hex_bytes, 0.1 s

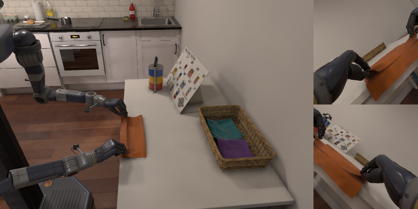R -154 731 715, 66 64 40, 55 -77 33, 0, tips 15 47 123, 26 50 125, 2 46 124, -10 43 56, -22 42 51. L -177 726 979, 71 64 -29, -60 76 24, 0, tips 15 -36 126, 22 -50 125, 8 -47 125, -10 -43 56, -22 -42 51. Base. Camera 1604, 0 55 83, 100 0 0

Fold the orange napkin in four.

8117C67FA7B87F97FCFEC80080080080080080080080080080080080080080080081B8377F884580A80AFEC800800800800800800800800800800800800800800800800800800
